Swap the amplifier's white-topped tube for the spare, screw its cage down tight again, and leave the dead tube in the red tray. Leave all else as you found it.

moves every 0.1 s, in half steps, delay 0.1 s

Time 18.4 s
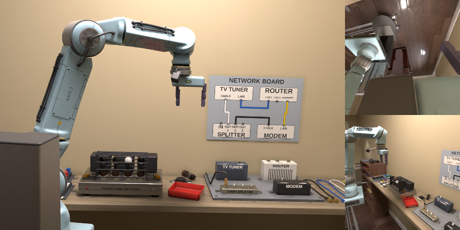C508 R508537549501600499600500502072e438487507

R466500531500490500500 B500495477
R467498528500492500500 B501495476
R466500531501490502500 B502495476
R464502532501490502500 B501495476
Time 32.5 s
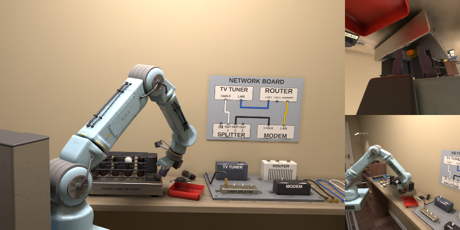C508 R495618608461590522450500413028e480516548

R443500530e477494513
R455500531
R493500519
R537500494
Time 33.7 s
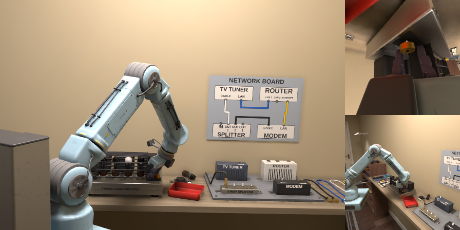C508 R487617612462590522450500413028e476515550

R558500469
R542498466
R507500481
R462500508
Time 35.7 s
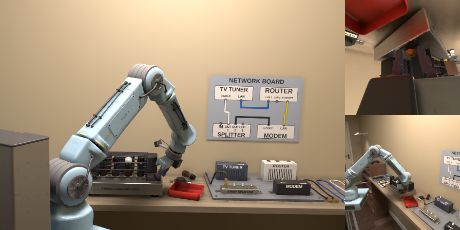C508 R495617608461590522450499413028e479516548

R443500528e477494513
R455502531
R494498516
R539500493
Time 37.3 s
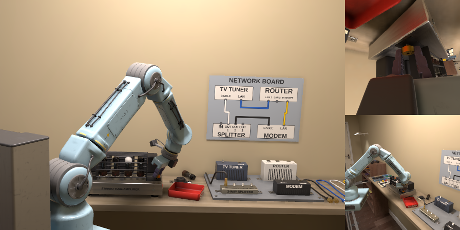C508 R491617609460590519456500410023e478516549

R496496502500460500500
R496496500500466500500
R496496502500478500500
R498498501500490500500
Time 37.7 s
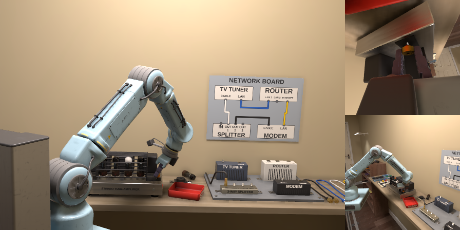C508 R490616609457590509478499402023e479518551

hold
hold
R500492500
R500486496
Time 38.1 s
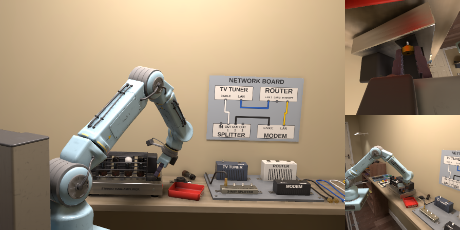C508 R490616609456590507483499401023e479519551

R500488480
R501496462
R503508457
R503522463
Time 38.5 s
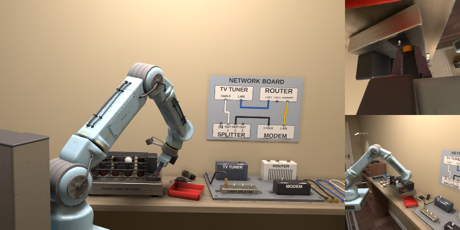C508 R490614604457590507483500402023e479516548

R500526480
R499522494
R500512500
hold
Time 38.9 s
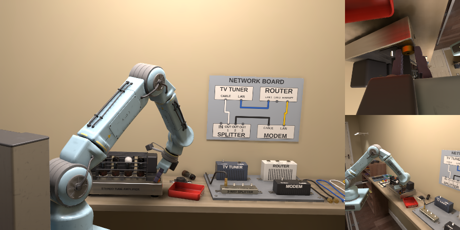C508 R490619600456590507483499402023e481516547

hold
R500504500500500500510
hold
hold
hold
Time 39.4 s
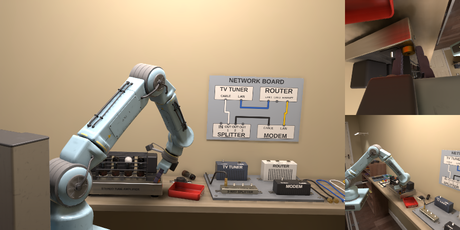C508 R490619600456590507483499401030e481516547

R505492502
R512478503499500498500
R508458494499500492503
R491440475495502485500
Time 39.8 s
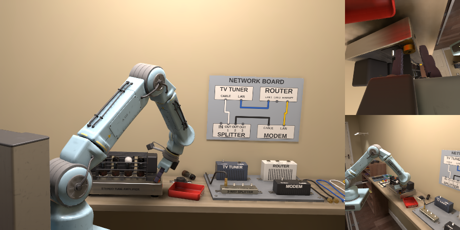C508 R491617600457590507483499402033e480516547

R465432461493504479500
R441438457491504475500
R425444460491504475500
R414450464492504477500
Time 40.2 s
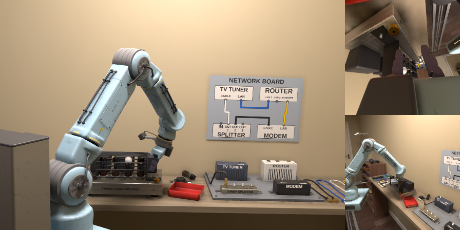C508 R485603593471596504480498402036e465502539

R409456473493504479500
R405462484493504479500
R403466494492504477500
R402470501492504477500
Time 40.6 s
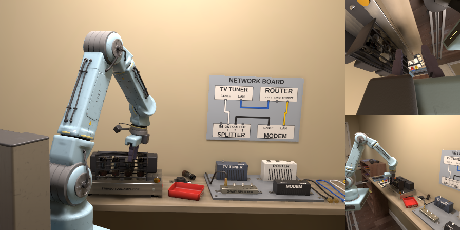C508 R465593587487599499476496403036e446491529

R401476510493504479500
R401482519493504479500
R401490529494504476500
R404498539494504476500
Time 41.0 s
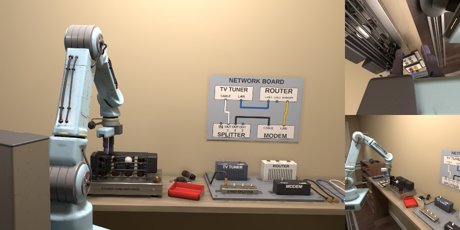C508 R443588589504600494473495404036e433489526

R410510548494506476500
R415522554494506476500e453536572
R427540557496504476500
R447560557496504476500
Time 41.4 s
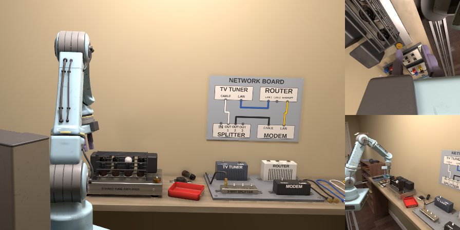C508 R423589599522597489469497405036e422494538

R472574545496504477500
R497578528496502482500
R511566510498502490500
R512540501500500496500
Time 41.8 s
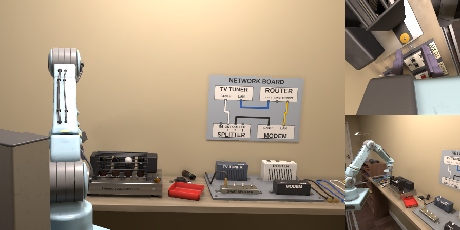C508 R415604608538591485466499406036e411506554

R508520499501500497500
R507516497
R506512499499500498500
R504504498
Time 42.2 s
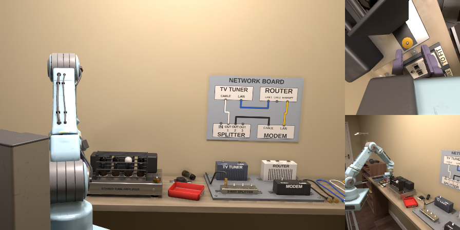C508 R417611609541590485465500406036e410510558

hold
R500500500
hold
R503506501
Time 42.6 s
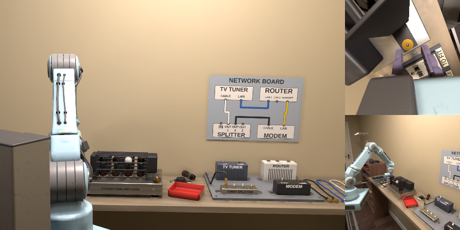C508 R418612608541590485465500406036e410510558

R508516503
R512524501
R510526498
R508520494
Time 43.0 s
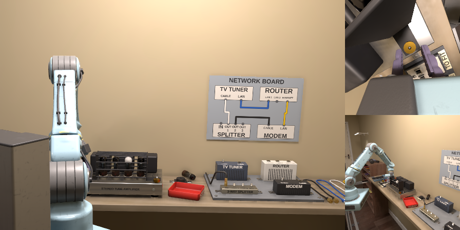C508 R420615609541590485465500406036e410511560

R505514491
R500508491501500502464
hold
hold
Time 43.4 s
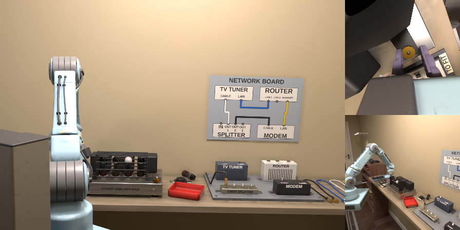C508 R421618607541590485465500406028e410512560

hold
hold
hold
R499500498499492498500
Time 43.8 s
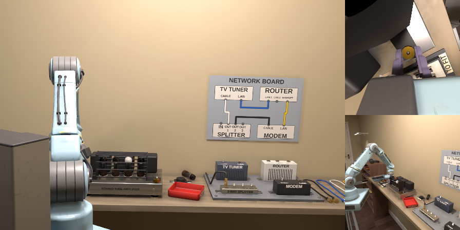C508 R421618607541590485465500406023e410512560

R497500499499478498500
R496500500500462500500
R494500501500444500500
R493500499500434500500
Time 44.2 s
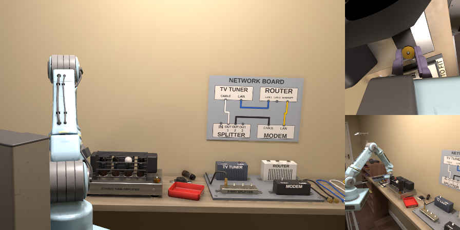C508 R420618608543590494486500401023e410511559

R493500499500436500500e506480480
R493500499500446500500
R495500498500464500500
R497500497500482500500
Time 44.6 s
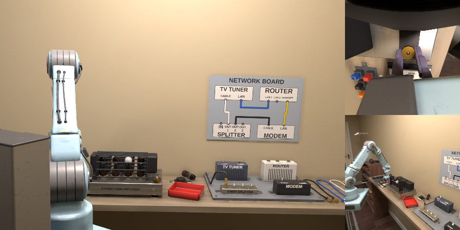C508 R419618608542590513529500404023e410507555

hold
R499500498500498500500
hold
hold
R499500498500500500510
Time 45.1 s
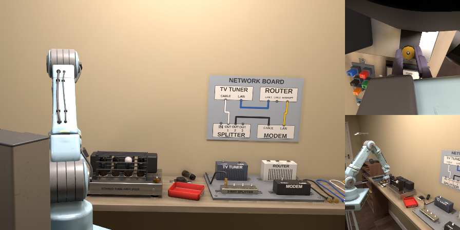C508 R419618608541590515534500406023e410506554

R499500498500500500505
hold
hold
R510500502500504500500
